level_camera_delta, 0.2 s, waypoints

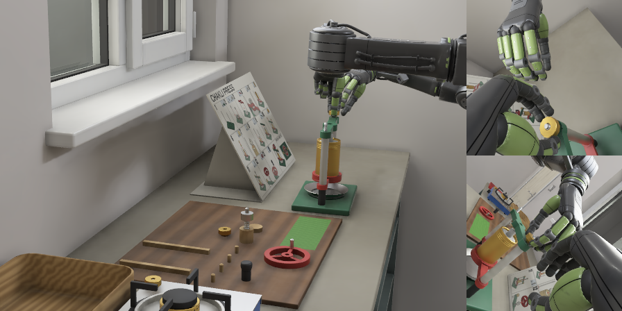R 305 381 2003, -44 80 -41, -36 -58 -73, 30, tips 15 25 124, 21 69 125, 4 70 125, -12 70 122, -28 72 109. L 267 369 1899, -1 100 1, -11 1 -99, 26, tips 16 -25 124, 24 -67 125, 7 -67 125, -10 -42 56, -22 -41 51. Base. Camera 588, 1 25 97, 100 -2 0

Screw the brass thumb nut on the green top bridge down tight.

R500500500500500500501t500500500i500501500m500500500r500500500l500500500 L499500500501462500499t500500500i500499500m500499500r500500501l501500501 B500500500
